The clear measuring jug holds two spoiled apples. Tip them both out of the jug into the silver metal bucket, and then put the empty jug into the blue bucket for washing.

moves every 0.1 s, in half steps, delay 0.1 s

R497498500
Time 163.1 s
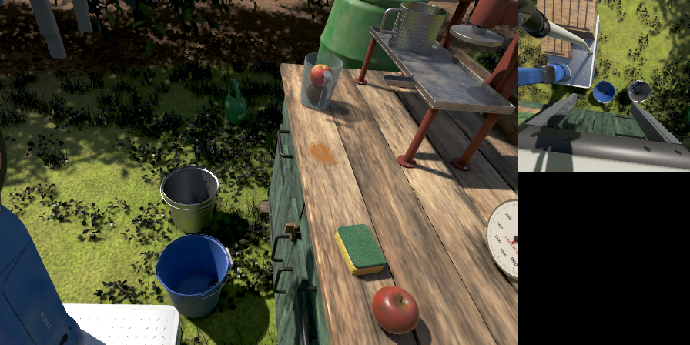C542 R416571417499600499498501600128

R503498500500498500500
R513500502500496500500
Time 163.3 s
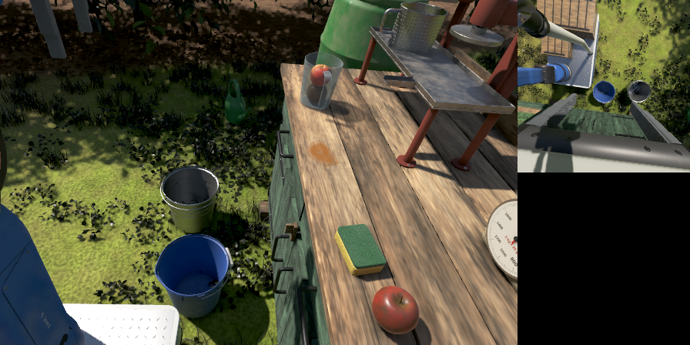C542 R416571417499600499497501600128

R532502506500490497500
R552504510500484497500
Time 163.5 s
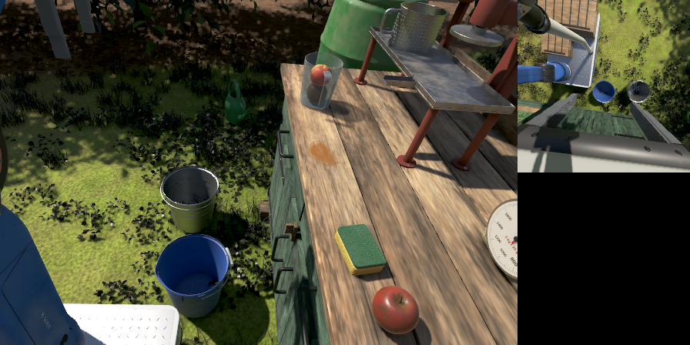C542 R418571417499600499495501600128

R571508515500478497500
R588510519500474494500
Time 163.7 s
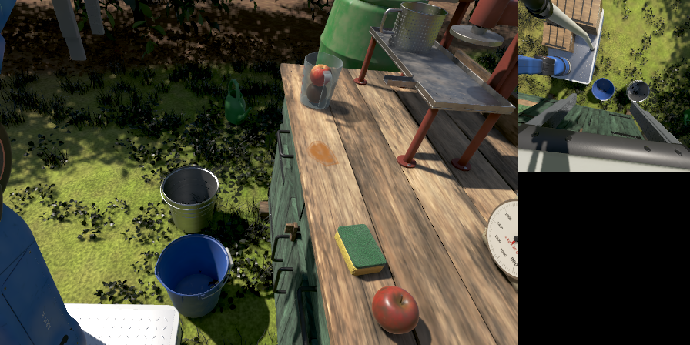C542 R424572418500600500488501599128

R598512521502470493500
R601512521502470493500
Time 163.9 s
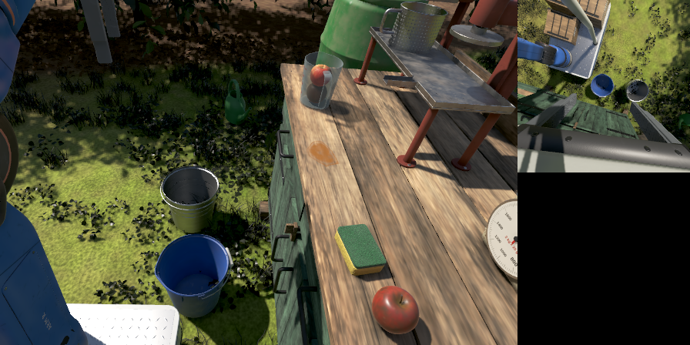C542 R435574421502600500478500597128

R601512521502470493500
R602510522502468493500
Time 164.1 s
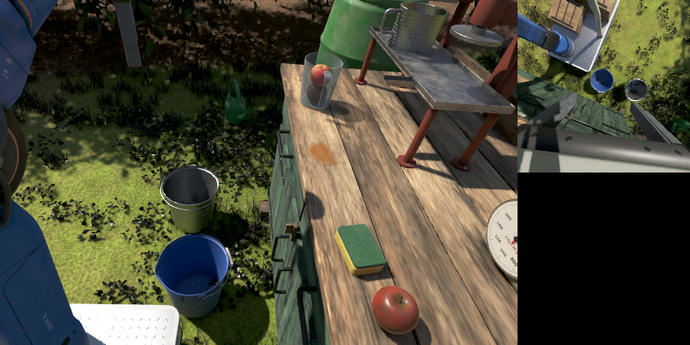C542 R446575423503600501467500594128

R601510521502468493500
R602512522502470493487
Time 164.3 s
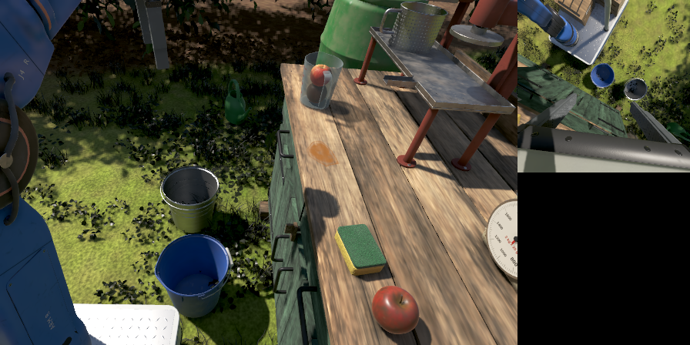C542 R457577425505600502455500590128

R602512522503470495500
R602510522503470495476
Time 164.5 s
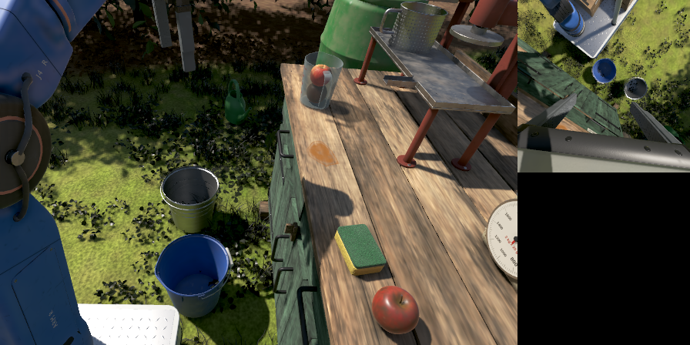C542 R468579428506600504446500584128

R601510521503470495500
R600512524503470495489
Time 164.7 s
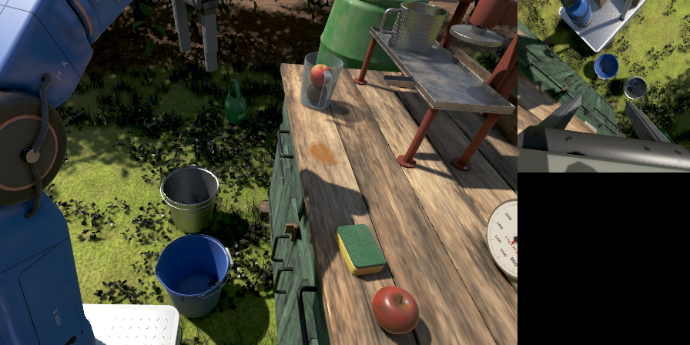C542 R479580430506600505436500577104

R599512522503470495500
R599512522505470493491
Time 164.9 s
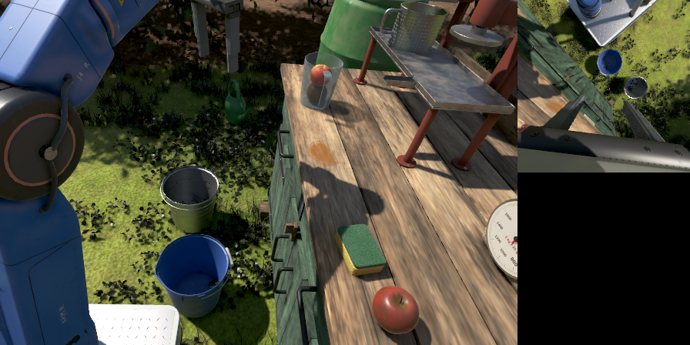C542 R490582433506600507428499569093

R599510522505470493500
R599510522503470495500
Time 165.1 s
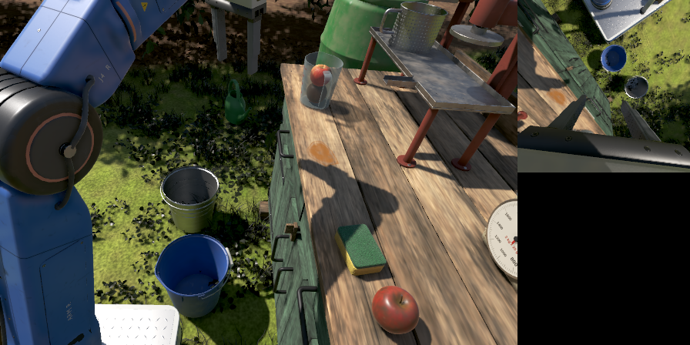C542 R501583435507599510420500561084

R599512522505470496500
R599510522505470496500
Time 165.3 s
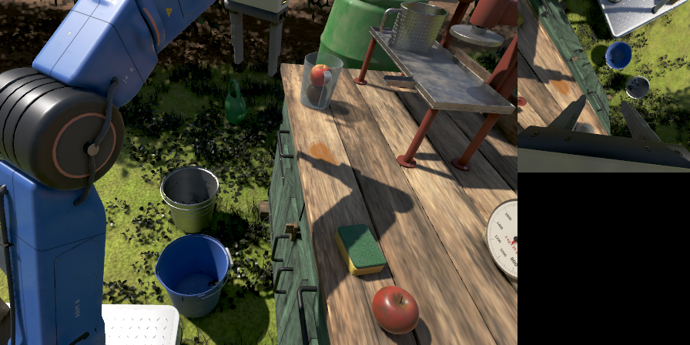C542 R512585438507599512414500551084

R599510522505470496500
R599512522505468496500
